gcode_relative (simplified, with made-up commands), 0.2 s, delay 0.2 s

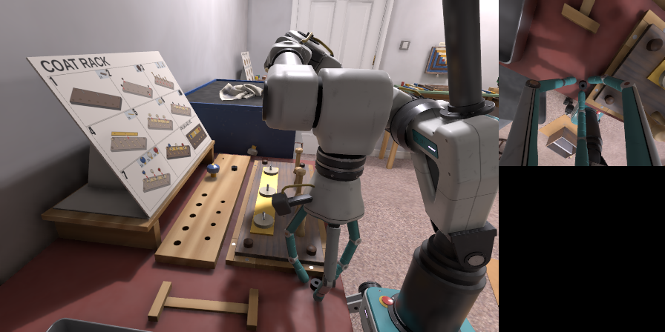R 407 285 11, 0 1 -100, -1 -100 -1, 28, tips 0 -20 199, 18 10 199, -18 10 199. Base. Camera 485 605 362, 11 -90 -42, -99 -13 3

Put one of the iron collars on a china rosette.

G91 G1 X0.0 Y0.0 Z0.0 A0.0 B0.0 C0.0 S21.3
M100 (thumb) 0.0 4.2 -0.1
M100 (index) -2.8 -2.2 -0.2
M100 (middle) 1.5 -0.5 -0.1
